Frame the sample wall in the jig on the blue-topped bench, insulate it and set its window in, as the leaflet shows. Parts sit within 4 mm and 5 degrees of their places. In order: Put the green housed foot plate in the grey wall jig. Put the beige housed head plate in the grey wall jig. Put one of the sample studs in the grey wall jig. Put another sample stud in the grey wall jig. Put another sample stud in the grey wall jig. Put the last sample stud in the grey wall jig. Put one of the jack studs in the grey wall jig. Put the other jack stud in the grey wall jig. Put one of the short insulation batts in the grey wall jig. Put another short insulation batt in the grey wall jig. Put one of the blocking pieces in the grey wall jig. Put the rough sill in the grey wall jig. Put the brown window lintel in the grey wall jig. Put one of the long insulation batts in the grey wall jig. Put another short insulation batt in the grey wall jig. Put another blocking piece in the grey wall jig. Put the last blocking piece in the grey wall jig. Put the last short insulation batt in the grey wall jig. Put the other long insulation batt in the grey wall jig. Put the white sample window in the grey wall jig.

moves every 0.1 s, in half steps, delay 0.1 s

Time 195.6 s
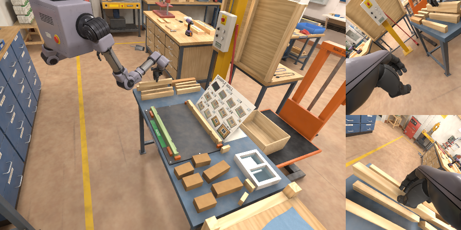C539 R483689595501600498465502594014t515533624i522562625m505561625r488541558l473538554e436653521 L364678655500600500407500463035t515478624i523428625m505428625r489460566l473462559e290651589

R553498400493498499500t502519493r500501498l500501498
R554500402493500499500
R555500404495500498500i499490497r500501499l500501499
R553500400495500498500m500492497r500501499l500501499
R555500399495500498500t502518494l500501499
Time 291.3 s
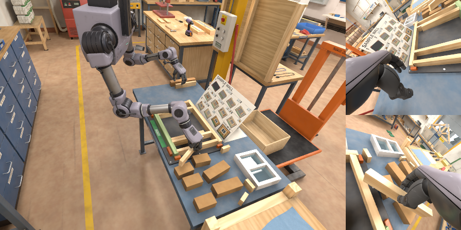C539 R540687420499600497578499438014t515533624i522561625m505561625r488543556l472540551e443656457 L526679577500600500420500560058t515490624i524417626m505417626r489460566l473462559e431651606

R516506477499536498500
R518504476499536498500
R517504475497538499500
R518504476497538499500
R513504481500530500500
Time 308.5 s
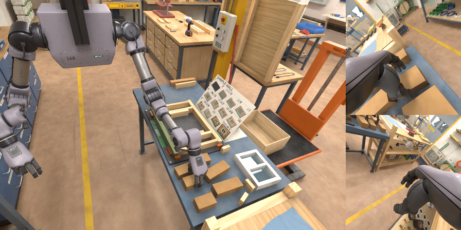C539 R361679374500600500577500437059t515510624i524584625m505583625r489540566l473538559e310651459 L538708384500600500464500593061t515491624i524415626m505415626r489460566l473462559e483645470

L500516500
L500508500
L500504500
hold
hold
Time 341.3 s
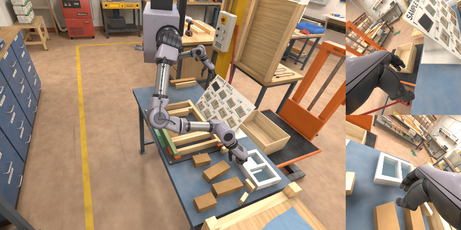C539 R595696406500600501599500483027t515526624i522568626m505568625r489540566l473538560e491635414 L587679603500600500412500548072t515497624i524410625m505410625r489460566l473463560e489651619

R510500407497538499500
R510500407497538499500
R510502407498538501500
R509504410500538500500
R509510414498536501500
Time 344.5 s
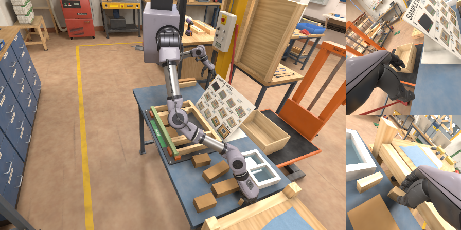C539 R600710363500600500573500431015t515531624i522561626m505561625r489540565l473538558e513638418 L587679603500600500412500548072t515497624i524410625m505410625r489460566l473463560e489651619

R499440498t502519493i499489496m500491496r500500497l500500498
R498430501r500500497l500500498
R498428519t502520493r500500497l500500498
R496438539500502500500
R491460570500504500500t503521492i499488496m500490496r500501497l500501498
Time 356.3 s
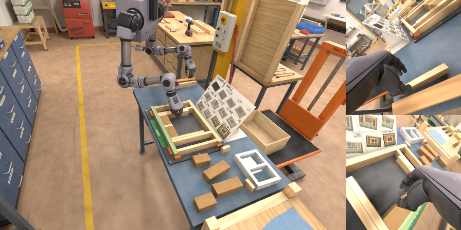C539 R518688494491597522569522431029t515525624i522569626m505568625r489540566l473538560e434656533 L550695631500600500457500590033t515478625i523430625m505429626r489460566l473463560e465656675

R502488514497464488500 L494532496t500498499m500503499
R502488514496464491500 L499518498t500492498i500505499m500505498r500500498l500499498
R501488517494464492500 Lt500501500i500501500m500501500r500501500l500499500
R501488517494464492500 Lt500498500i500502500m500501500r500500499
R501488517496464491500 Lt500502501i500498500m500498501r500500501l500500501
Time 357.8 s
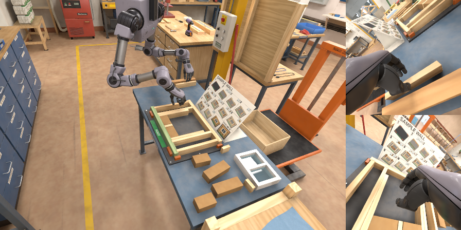C539 R520678505500600500599500517029t515525624i522569626m505568625r489540566l473538560e422651521 L548702630500600500460500592026t515474624i522432625m505433625r489460566l473462559e463656672

R500500500
hold
L500502500
L502514499
L504528498
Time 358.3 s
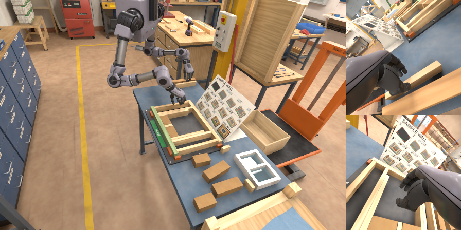C539 R520678506500600500598500519029t515525624i522569626m505568625r489540566l473538560e422651521 L548702630500600500460500592026t515474624i522432625m505433625r489460566l473462559e463656672

L503532496
L502528499
L500524500
L500518500
hold
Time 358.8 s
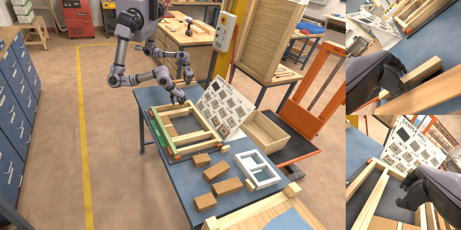C539 R520678506500600500598500519029t515525624i522569626m505568625r489540566l473538560e422651521 L549709630500600500460500592026t515474624i522432625m505433625r489460566l473462559e463656671

L500502500
hold
hold
Lt500496500i500503500m500503500
Lt500495500i499506500m500505500
Lt500495500i500505500m500505500
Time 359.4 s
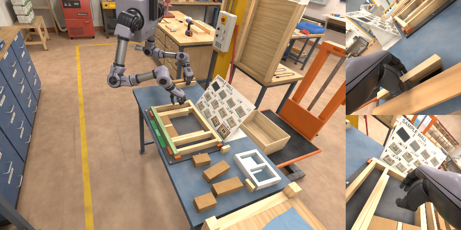C539 R520678506500600500598500519029t515525624i522569626m505568625r489540566l473538560e422651521 L549711630500600500460500592025t515473624i522433625m505433625r489460566l473462559e463656670

Lt500496500i500505500m500505500
Lt499500500m500503500
Lt501489497i500505499m500505498r500500499l500500499
Lt502477492i499510496m500509495r500500497l500500497
Lt503472489i499512495m500511494
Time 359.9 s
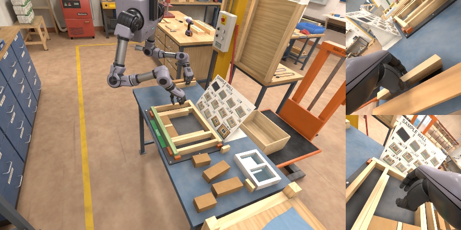C539 R520678505500600500598500519029t515525624i522569626m505568625r489540566l473538560e422651521 L549711630500600500460500592016t515469624i522439626m505439625r489460565l473462559e463656670

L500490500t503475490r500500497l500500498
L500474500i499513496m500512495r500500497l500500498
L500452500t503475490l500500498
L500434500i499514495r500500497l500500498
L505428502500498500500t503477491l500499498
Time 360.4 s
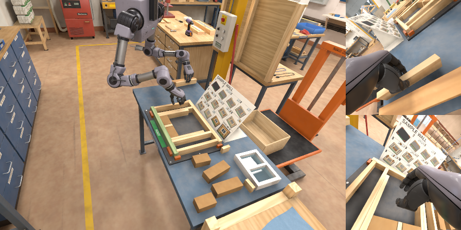C539 R520678506500600500598500519029t515525624i522569626m505568625r489540566l473538560e422651521 L549705630500600500460500592014t515467624i522438625m505438625r489460561l473462555e463656671

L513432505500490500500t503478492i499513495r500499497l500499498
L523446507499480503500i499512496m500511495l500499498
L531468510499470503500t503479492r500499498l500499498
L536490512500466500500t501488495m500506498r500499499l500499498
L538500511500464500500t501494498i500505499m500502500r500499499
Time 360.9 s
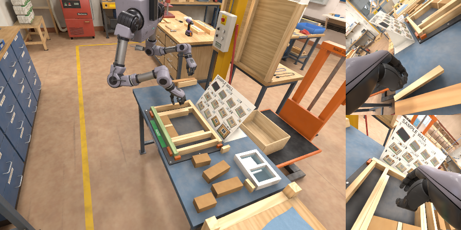C539 R520678506500600500598500519029t515525624i522569626m505568625r489540566l473538560e422651521 L554690632499600500445500584000t516454620i521445623m505448621r488459557l472460552e466656673

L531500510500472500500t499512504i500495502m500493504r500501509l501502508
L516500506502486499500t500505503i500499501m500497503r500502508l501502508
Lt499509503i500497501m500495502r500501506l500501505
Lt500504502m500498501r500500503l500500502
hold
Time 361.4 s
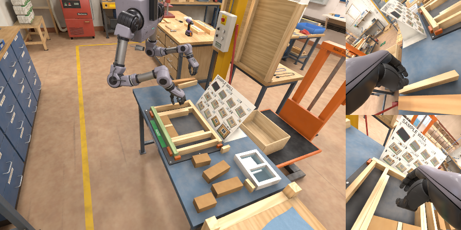C539 R520678505500600500598500519029t515525624i522569626m505568625r489540566l473538560e422651521 L559690633499600500432500574005t515462624i521443625m505443625r489460564l473462558e468657671

Lt500502500i500499500m500498500
L494506496500506500500t500505500i500495500m500495500
L483516492500514500500t500508500i501492500m500492500
L474532488500524500500t500509500i501491500m500492500
L469546486500530500500
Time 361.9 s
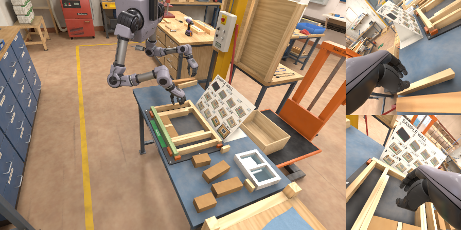C539 R520678506500600500598500519029t515525624i522569626m505568625r489540566l473538560e422651521 L557692632500600500438500578019t515470624i522436625m505436625r489460566l473462559e467657670

L475548489500524500500m500497500
L487542495
L496526497
L500510500
L500502500
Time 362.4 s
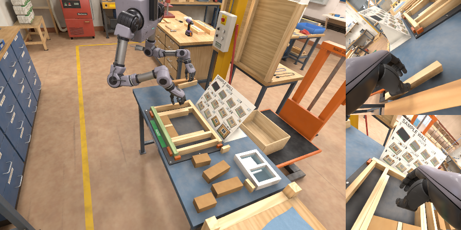C539 R520678506500600500598500519029t515525624i522569626m505568625r489540566l473538560e422651521 L553702630500600500449500586028t515474624i522432625m505432625r489460566l473462559e464657669

L500500500500502500500
L500500500
hold
hold
L500510500
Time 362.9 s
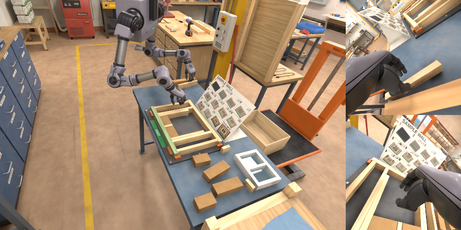C539 R520678506500600500598500519029t515525624i522569626m505568625r489540566l473538560e422651521 L553702630500600500450500587028t515474624i522432625m505431625r489460566l473462559e464657670

L502524499
L502530499
L502528499
L500522500
L500518500
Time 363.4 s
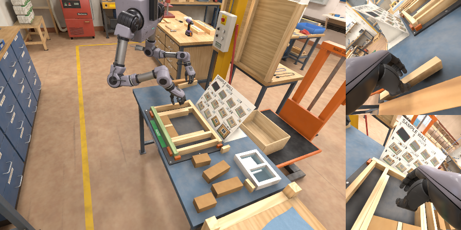C539 R520678506500600500598500519029t515525624i522569626m505568625r489540566l473538560e422651521 L553709630500600500450500587028t515474624i522432625m505431625r489460566l473462559e465657669

L500512500
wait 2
Lt500499500i500499500
Lt500496500i500503500m500504500
Lt500492500i499506500m500507500
Lt500496500i499510500m500510500
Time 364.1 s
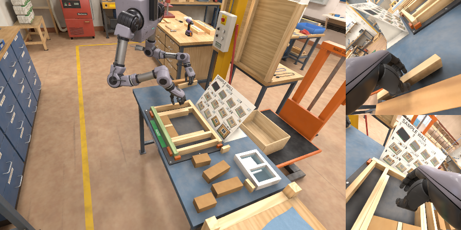C539 R520678506500600500598500519029t515525624i522569626m505568625r489540566l473538560e422651521 L553710630500600500450500587026t515473624i522432625m505432625r489460566l473462559e465657669

Lt500496500i500504500m500505500
Lt500501500i500504500m500499500
Lt501491497i500502499m500503498r500500499
Lt502480493i499508497m500509496r500500497l500500498
Lt503471488i499513495m500514494
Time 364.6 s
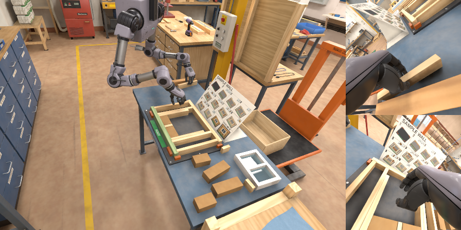C539 R520678506500600500598500519029t515525624i522569626m505568625r489540566l473538560e422651521 L553710630500600500450500587017t515470624i522439625m505438625r489460566l473462559e465657669

L500488500t503472489i499514495m500514494r500500497l500500497
L500470500r500500497
L500450500m500514493l500500498
L501434502t503474490m500514494r500500497l500500498
L504426503500496500500t503475490i499513495m500513494l500500498
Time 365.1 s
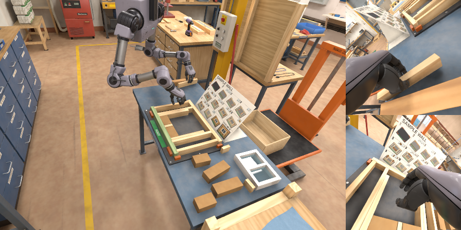C539 R520678506500600500598500519029t515525624i522569626m505568625r489540566l473538560e422651521 L553706630500600500450500586014t515467624i522439625m505439625r489460561l473462556e464657669

L509430505500488500500t503477491i499512496r500499497l500499498
L515450508498478501500m500512495r500499497l500499498
L520474515498470501500t503478492i499511496l500499498
L524490518500466500500m500511495r500499498l500499498
L524498518500466500500t503479492
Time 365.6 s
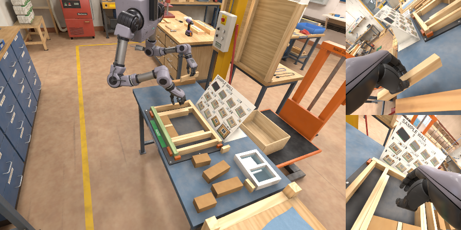C539 R520678506500600500598500519029t515525624i522569626m505568625r489540566l473538560e422651521 L556690632500600500438500578014t515467624i522439625m505439625r488459557l473461553e466657671

L525500515500464500500
L524500518502464499500r500499500l500499499
L523500516502466499500
L525500515500466500500
L525500517500464500500
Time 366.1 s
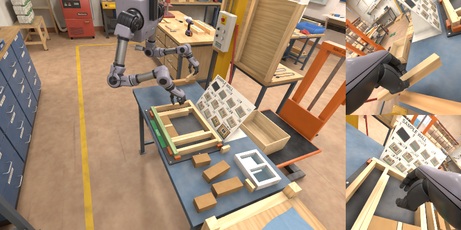C539 R520678505500600500598500519029t515525624i522569626m505568625r489540566l473538560e422651521 L562690637500600500416500554014t515467624i522438625m505439625r488457556l472460551e466657668

L525498517501464497500
L524500518502464499500
L524500518502464499500
L525498517502466499500
L525500515500466500500
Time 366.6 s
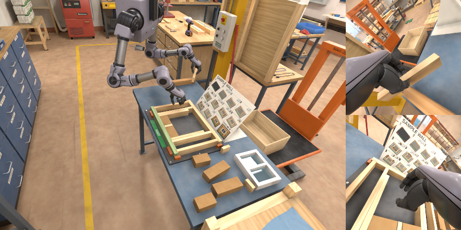C539 R520678505500600500598500519029t515525624i522569626m505568625r489540566l473538560e422651521 L568690641500600500404500527014t515467624i522439625m505439625r488457556l472460550e468658663

L520500515500470500500
L516500510502476499500
L510500507502486499500
L504500503500494500500
L501498502
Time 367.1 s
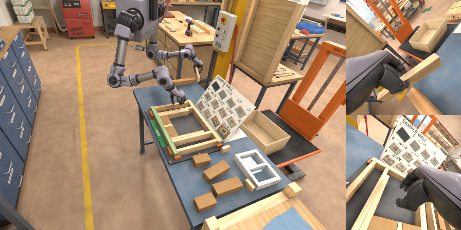C539 R520678505500600500598500519029t515525624i522569626m505568625r489540566l473538560e422651521 L573690645500600500400500500014t515467624i522438625m505439625r488457556l472460550e471658659

hold
hold
B500497497
B499489490
B497479480
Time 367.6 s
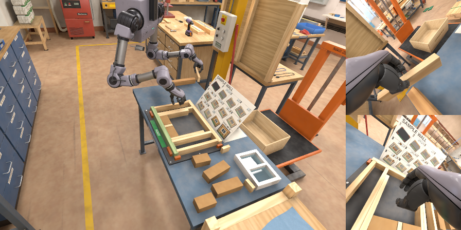C539 R520678505500600500598500518029t515525624i522569626m505568625r489540566l473538560e421651520 L574690645500600500400500499014t515467624i522438625m505439625r488457556l472460550e471658659

B495469470
B494460462
B492453455
B491445447
B490440442
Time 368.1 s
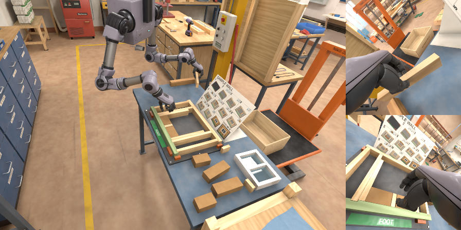C539 R499678483500600500600500507029t515525624i522569626m505568625r489540566l473538560e403651509 L569690615500600500401500511014t515467624i522438625m505439625r488457556l472460550e468658641

B489435438
B488434436
B487431433
Lt502479493 B487432434
B487432434
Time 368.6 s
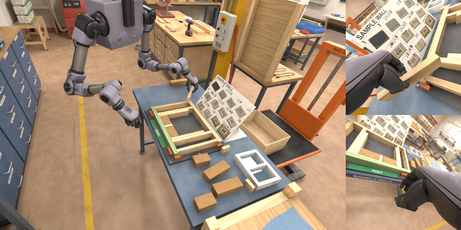C539 R450678445500600500599500484029t515525624i522569626m505568625r489540566l473538560e363651493 L548690558500600500406500533014t515467624i522439625m505439625r488457556l472460550e457658606

B488434437
B490441443
B491445447
B492452453
Lt502480493 B493460461
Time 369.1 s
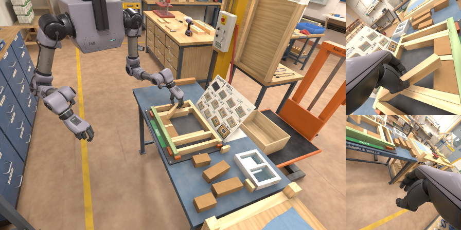C539 R400678422500600500593500464029t515525624i522569626m505568625r489540566l473538560e321651487 L519690513500600500415500552014t515468624i522439625m505439625r488457556l472460550e438658576

B495469470
B497479480
B499488489
hold
hold
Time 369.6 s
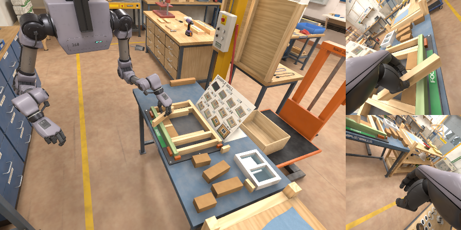C539 R369678414500600500588500453029t515525624i522569626m505568625r489540566l473538560e302651487 L498690489500600500421500562014t515468624i522439625m505439625r488457556l472460550e427658564

hold
hold
hold
hold
hold
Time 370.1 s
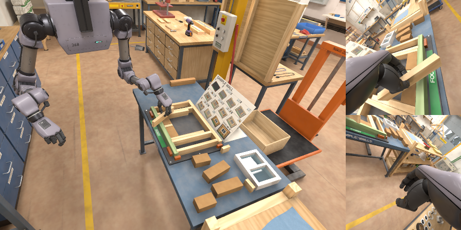C539 R370678414500600500588500453029t515525624i522569626m505568625r489540566l473538560e303651487 L499690490500600500421500562014t515468624i522439625m505439625r488457556l472460550e428658565

L506500499500492500500
L514500498500482500500
L522498496500474500500
L527498496502468499500
L529500495503464501500
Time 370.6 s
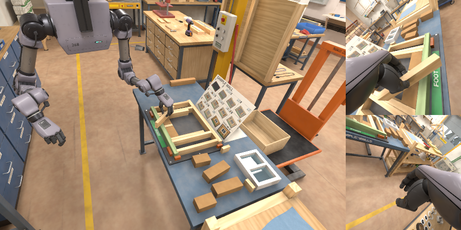C539 R370678414500600500588500453029t515525624i522569626m505568625r489540566l473538560e303651487 L502690489500600500414500550014t515468624i522439625m505439625r488457556l472460550e428659562

L529500495503464501500
L529498495502464499500
L529498495502466499500
L529500495502464499500
L531500496502464499500
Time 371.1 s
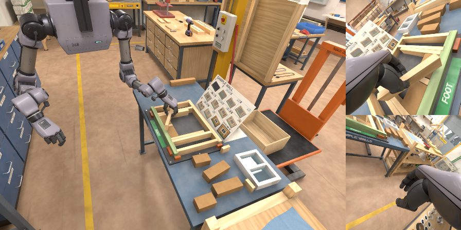C539 R370678414500600500588500453029t515525624i522569626m505568625r489540566l473538560e303651487 L510690488499600501402499519014t515468624i522439625m505439625r488457556l472460550e433658553

L529500495502466499500
L529498495502466499500
L529498495502466499500
L529500495502464499500
L529502495502464499500
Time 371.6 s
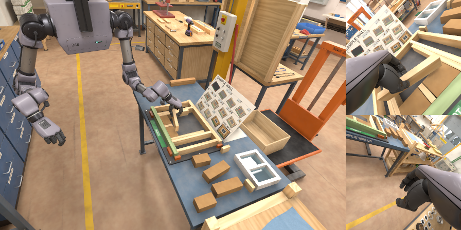C539 R370678414500600500588500453029t515525624i522569626m505568625r489540566l473538560e303651487 L517690487499600502401499487014t515468624i522439625m505439625r488457556l472460550e440657544

L529506495502466499500
L521514497502476499500
L511518499502486499500
L504514500
L502504499500498500500
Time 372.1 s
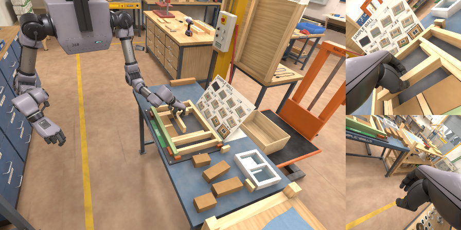C539 R370678414500600500588500453029t515525624i522569626m505568625r489540566l473538560e303651487 L523693487499600503406500465014t515468624i522439625m505439625r488457556l472460550e446655537

hold
hold
L499502498502502499500
L498506496502504499500
L499506498501504497500
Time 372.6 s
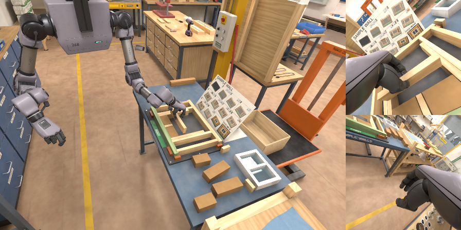C539 R370678414500600500588500453029t515525624i522569626m505568625r489540566l473538560e303651487 L523694486499600504406500465014t515468624i522439625m505439625r488457556l472460550e446655537

L500506500
L500510500500500500500
L501510497
L501508497
L501506497
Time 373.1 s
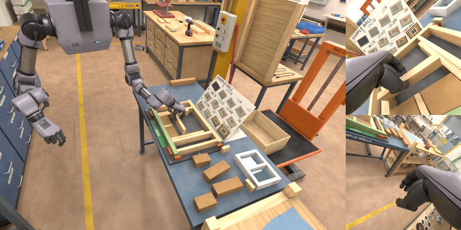C539 R370678414500600500588500453029t515525624i522569626m505568625r489540566l473538560e303651487 L523696486500600504406501466014t515468624i522439625m505439625r488457556l472460550e446655537

L501506497
L502510499
L500512500497500499500
L498510501495500498500
hold
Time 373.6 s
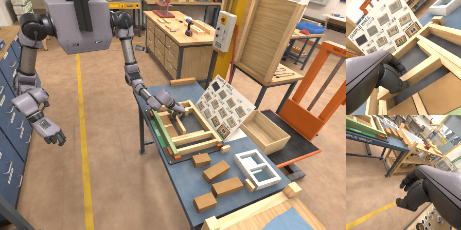C539 R370678414500600500588500453029t515525624i522569626m505568625r489540566l473538560e303651487 L523698486500600503406501466014t515468624i522439625m505439625r488457556l472460550e445655537

hold
hold
hold
L501514502
L499528503
L499534503497502499500
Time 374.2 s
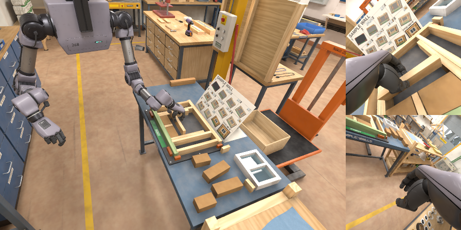C539 R370678414500600500588500453029t515525624i522569626m505568625r489540566l473538560e303651487 L523700486500600502406501466014t515468624i522439625m505439625r488457556l472460550e445655538

L498532501
L499524503
L500514500
L500506500
hold
